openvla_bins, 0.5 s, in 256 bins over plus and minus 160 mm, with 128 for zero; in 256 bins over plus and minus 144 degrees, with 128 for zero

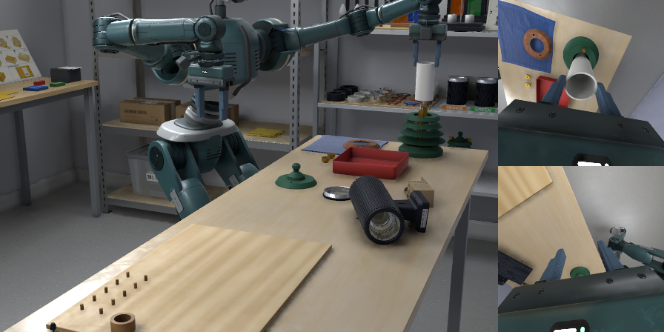R -92 -130 1683, 0 96 26, -81 -15 57, 61. L 566 -330 2165, 1 96 27, 92 10 -39, 56. Base. Camera 1311, -1 -96 -27

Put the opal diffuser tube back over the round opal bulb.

128 128 128 128 128 128 141 128 156 136 128 128 128 124 128 128 128
